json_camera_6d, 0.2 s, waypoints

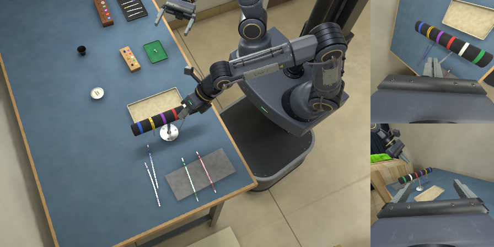R -52 -369 1510, -36 86 -37, -93 -34 11, 110. L -9 -29 1336, -54 52 66, 57 -35 74, 3. Camera 1402, 2 -46 -89
{"right": {"position": [-0.052, -0.369, 1.510], "rotation": [0.035, -0.389, -0.921, -0.934, -0.341, 0.108], "gripper": 0.110}, "left": {"position": [-0.009, -0.029, 1.336], "rotation": [-0.617, -0.779, 0.116, 0.575, -0.345, 0.742], "gripper": 0.003}}

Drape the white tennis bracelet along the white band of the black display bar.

{"right": {"position": [-0.052, -0.369, 1.511], "rotation": [0.037, -0.388, -0.921, -0.934, -0.342, 0.107], "gripper": 0.110}, "left": {"position": [0.016, -0.059, 1.338], "rotation": [-0.570, -0.796, 0.202, 0.631, -0.268, 0.728], "gripper": 0.006}}
